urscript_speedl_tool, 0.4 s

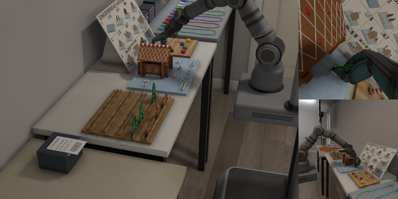R 30 846 1873, -1 100 -3, -95 0 32, 17, tips 13 24 104, 18 54 105, 3 54 105. Base. Camera 1734, -1 51 86, 100 2 0

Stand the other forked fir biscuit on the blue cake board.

speedl(in_tool([0.006, -0.001, -0.129, 0.00, 0.00, 0.00]), a=5)
rq_move(197)
set_thumb([0.000, 0.000, 0.000])
set_index([0.000, 0.000, 0.000])
set_middle([0.000, 0.000, 0.000])
set_base([0.000, 0.000, 0.000])
